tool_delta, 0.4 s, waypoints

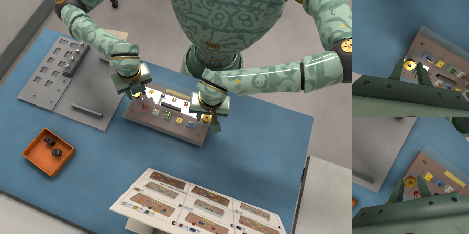R -139 779 414, 0 100 1, 91 -1 41, 35. L 90 779 324, 0 100 0, -99 0 13, 35. Base. Camera 1671, -1 92 39, 100 1 0

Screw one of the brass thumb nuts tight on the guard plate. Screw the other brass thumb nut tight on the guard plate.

R500500500500500501470 L500500500500500501465 B500500500
